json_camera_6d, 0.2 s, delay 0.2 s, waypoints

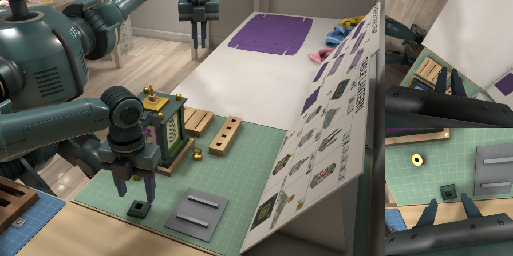R -116 135 700, 3 82 57, 96 14 -25, 54. L 20 -249 986, 3 82 57, 100 -3 0, 11. Base. Camera 563, -3 -82 -57
{"right": {"position": [-0.116, 0.135, 0.700], "rotation": [0.284, -0.555, 0.782, 0.958, 0.138, -0.250], "gripper": 0.054}, "left": {"position": [0.020, -0.249, 0.986], "rotation": [-0.016, -0.574, 0.819, 0.999, -0.034, -0.004], "gripper": 0.011}, "base": [0.000, 0.000, 0.000]}

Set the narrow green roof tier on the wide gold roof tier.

{"right": {"position": [-0.116, 0.139, 0.704], "rotation": [0.285, -0.555, 0.782, 0.958, 0.137, -0.252], "gripper": 0.054}, "left": {"position": [0.021, -0.249, 0.986], "rotation": [-0.019, -0.570, 0.822, 0.999, -0.039, -0.004], "gripper": 0.011}, "base": [0.000, 0.000, 0.000]}
